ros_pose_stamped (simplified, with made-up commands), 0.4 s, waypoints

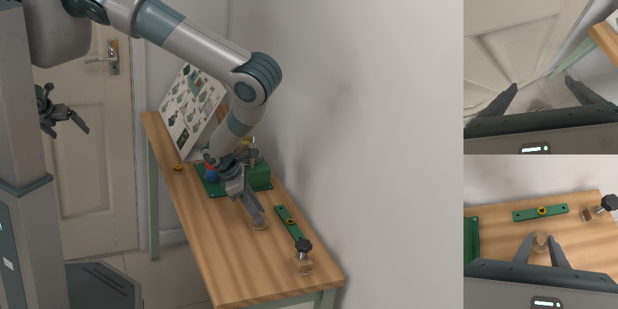R 299 -604 38, 30 -45 -84, -83 -56 0, 40. L 317 284 -12, 58 6 -81, 47 -84 27, 128. Base. Camera -865 -1281 1059, 71 48 -52, 59 -81 5
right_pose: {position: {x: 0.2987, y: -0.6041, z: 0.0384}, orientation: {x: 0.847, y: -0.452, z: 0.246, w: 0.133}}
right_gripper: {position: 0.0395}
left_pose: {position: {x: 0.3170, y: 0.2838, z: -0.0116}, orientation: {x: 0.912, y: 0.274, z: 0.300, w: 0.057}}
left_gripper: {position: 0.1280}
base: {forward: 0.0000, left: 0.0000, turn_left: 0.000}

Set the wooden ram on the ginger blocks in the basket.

right_pose: {position: {x: 0.2981, y: -0.6033, z: 0.0490}, orientation: {x: 0.847, y: -0.452, z: 0.246, w: 0.133}}
right_gripper: {position: 0.0178}
left_pose: {position: {x: 0.3169, y: 0.2836, z: -0.0115}, orientation: {x: 0.912, y: 0.274, z: 0.300, w: 0.057}}
base: {forward: 0.0000, left: 0.0001, turn_left: 0.000}
